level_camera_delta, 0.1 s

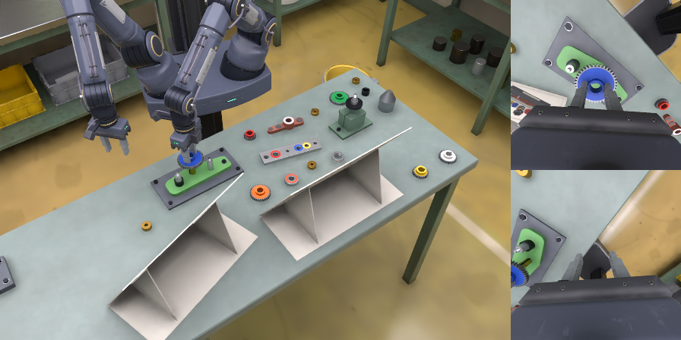R -464 1109 1067, 0 100 0, -97 0 25, 50. L -238 1129 1055, 0 100 0, 38 0 92, 31. Base. Camera 2091, -2 75 66, 100 3 0

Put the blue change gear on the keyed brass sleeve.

R500500500 L499502500500500500469 B500500500
